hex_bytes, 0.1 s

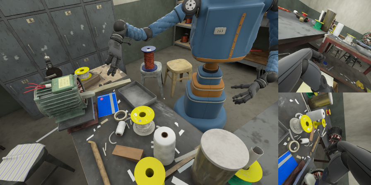R -192 336 622, -61 77 -20, 30 0 -95, 96, tips 17 -13 122, 29 106 123, 6 107 125, -13 41 67. L 560 623 662, -81 48 33, 36 -4 93, 96, tips 17 13 122, 29 -106 124, 6 -107 125, -18 -107 121. Camera 1369, -7 64 76, 99 10 0

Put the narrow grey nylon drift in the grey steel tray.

80080080080080080000080080080080080080080080080080080080079A7FD838800800800000800800800800800800800800800800800800
